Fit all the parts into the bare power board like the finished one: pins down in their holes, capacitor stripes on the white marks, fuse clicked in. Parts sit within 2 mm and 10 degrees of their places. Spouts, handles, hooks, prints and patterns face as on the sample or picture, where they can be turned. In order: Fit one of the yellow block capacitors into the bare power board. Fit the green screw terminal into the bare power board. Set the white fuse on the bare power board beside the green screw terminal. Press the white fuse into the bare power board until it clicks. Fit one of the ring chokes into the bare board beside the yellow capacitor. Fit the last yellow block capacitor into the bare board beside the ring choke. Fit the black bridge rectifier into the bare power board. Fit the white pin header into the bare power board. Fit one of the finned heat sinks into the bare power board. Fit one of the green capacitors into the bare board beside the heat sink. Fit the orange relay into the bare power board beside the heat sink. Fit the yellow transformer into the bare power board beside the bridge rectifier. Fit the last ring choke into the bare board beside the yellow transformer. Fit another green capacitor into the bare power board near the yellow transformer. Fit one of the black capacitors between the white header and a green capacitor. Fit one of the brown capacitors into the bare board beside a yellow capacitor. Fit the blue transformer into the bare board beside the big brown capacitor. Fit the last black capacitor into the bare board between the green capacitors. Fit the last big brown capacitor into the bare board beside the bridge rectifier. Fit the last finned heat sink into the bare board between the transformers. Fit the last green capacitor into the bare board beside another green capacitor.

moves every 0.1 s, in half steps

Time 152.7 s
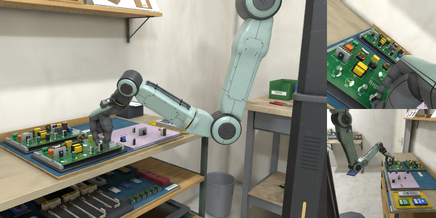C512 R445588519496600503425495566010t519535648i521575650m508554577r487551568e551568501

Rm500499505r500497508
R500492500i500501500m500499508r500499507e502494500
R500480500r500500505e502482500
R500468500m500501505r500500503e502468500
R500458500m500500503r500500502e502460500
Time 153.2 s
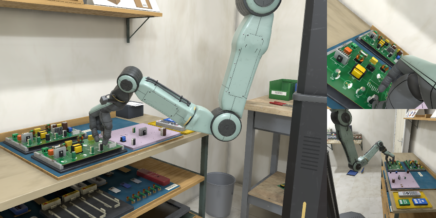C512 R445583519496600503425495566011t519535648i521577650m508553586r487548578e551564501

R500448500m499500503e498456500
R500446500e498456500
R500454500e500458500
R500460500m500500501e502460500
R500462500e502460500
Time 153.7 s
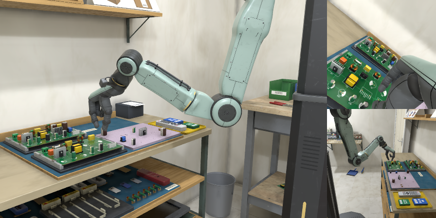C512 R445571519496600503425495566011t519535648i521577650m508552589r487548579e550552501

R500460500e502460500
R500458500e502460500
R500458500e502460500
R500460500e502460500
R500460500e502460500
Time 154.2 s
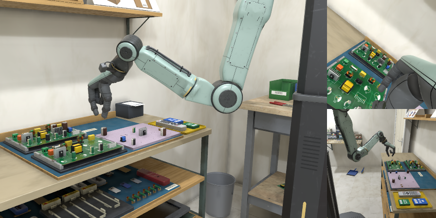C512 R445559519496600503425495566011t519535648i521577650m508552590r487548579e550540501

R500460500e502460500
R500464500e504460500
R500474500e508462501
R500486500e506478501
hold
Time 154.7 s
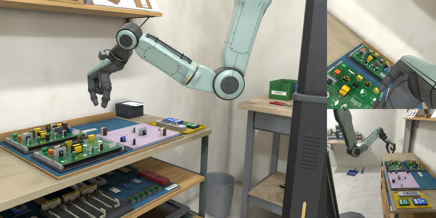C512 R445551519496600503425495566011t519535648i521577650m508552590r487548579e551530501

hold
R500498500
hold
Rt500499501i500501500
R505498507500504502500t500495501i499504500
R515498515500512500500t500495500i499505500
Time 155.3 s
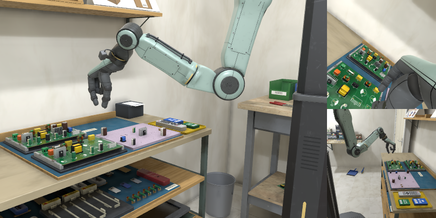C512 R445551519496600503426495567013t519533649i521579650m508552590r487548579e551531501

R531502531500526500500
R550508547500540500500
R561518558500550500500
R564528564500554500500
R566538566500556498500
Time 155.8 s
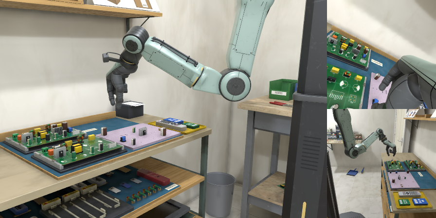C512 R457553531497600504452495588019t519530648i520582650m508553590r487548579e557532502

R566544566500556498500
R566548566500556498500
R566548566500556498500
R566548566502556498500
R566548566502556498500
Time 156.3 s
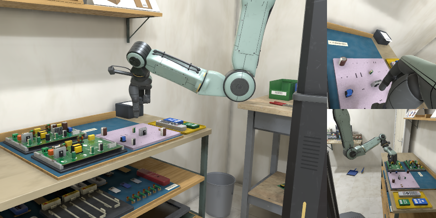C512 R477567550499600504508496600019t519530648i520582650m508553590r487548579e561532503

R566548566500556498500
R566548566500556500500
R564544564500554500500
R563540562500552498500
R552530551502544498500
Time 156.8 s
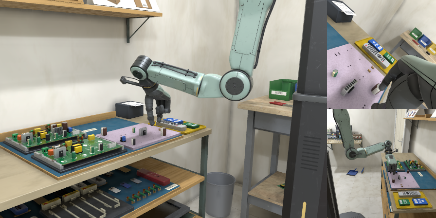C512 R495579568501600503556497583019t519530648i520582650m508553590r487548580e560532506

R535520535502530498500
R518510518500516498500
R505502507
hold
R500500500
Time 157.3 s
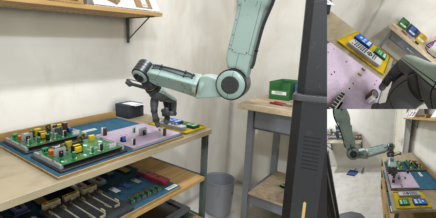C512 R500582573502600503567496574019t519530648i520582650m508553590r487548580e558532508

hold
R503504506
R509510515
R508518517
R507526513
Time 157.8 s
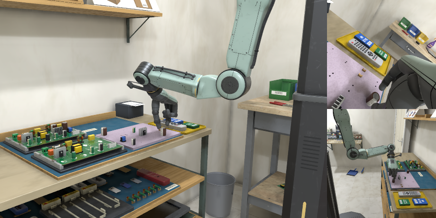C512 R501585576502600503567496574019t519530648i520582650m508553590r487548580e558532508

R503526506
R500520500t500501500i500499500
R500512500t500504500i500496500
R500506500t500505500i500495500
Ri500494500
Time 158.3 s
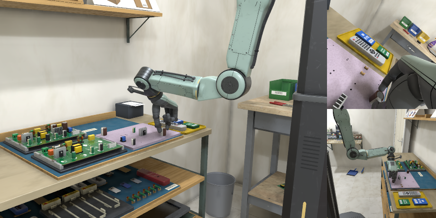C512 R501589576502600503567496574012t519534648i520578650m508552590r487548580e558532508

Rt500504500i501494500
R500498500t500503500i501494500
Rt500501500i500497499
R500492500t501505499i501494498m500500498r500500498
R500482500t501510497i501491497m500499496r500500496
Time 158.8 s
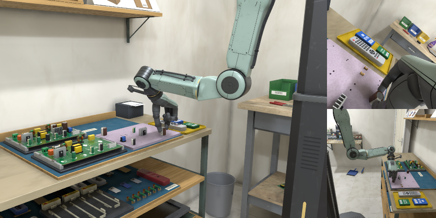C512 R501588576502600503567496574010t519534649i521575650m508553589r487548579e559532508

R496468498500494500500t501511497
R490456495500486500500t501511497i501490497m500500496r500500496
R479460488500470500500m500500496r500500497
R466474481500452500500m500500496r500500497
R458488476500442500500m500500496r500501497
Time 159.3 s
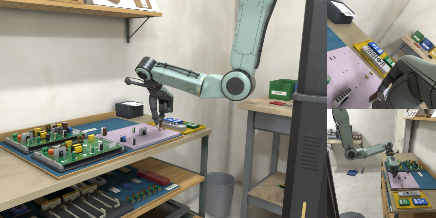C512 R495579573502600504544496590009t519535648i521574650m508552582r487548573e562532506

R456496476500436500500
R456500476500434500500m500500496r500501497
R454500476500434502500
R454500476500434502500m500501497r500501498
R454500476500434502500
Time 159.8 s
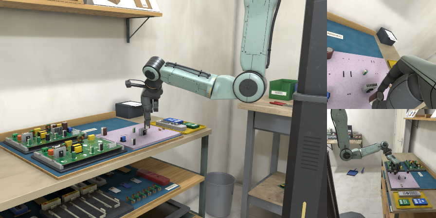C512 R483579566500600504483496598009t519535648i521574650m508553577r487550569e570533502

R452500476500434504500m500501498r500502498
R454502476500434502500
R456502476500434502500
R454500476500436502500
R456500478500438502500
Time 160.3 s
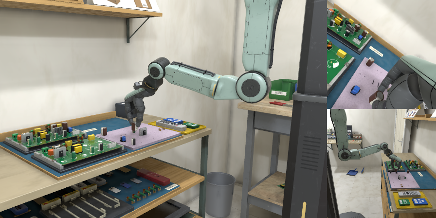C512 R471579560498600504433496574009t519535648i521574650m508554576r487552567e573533501

R456500478498438502500
R456500478498436502500
R454500478498436502500
R454500478498436502500
R454500478498436502500
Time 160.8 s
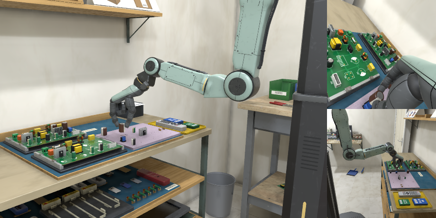C512 R458579553496600502402496518009t519535648i521574650m508554576r487552567e565533506

R454500478498436502500
R452498478498434502500
R452498478498434500500
R452500476498434500500
R454500476498434500500
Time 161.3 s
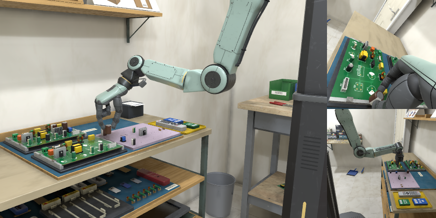C512 R445579546496600499410496457009t519535648i521574650m508554576r487552567e547529517

R456498478498436500500
R460498480498444500500
R471498485498460500500
R485498491498478500500
R494498495500490500500
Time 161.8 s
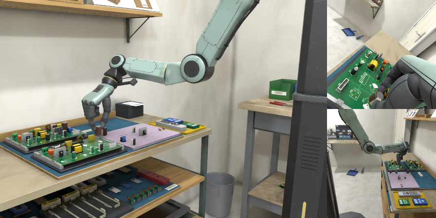C512 R437579542497600497433496426009t519535648i521574650m508554576r487552567e530521526

R500498500500498500500
hold
hold
hold
R498506500500502500500
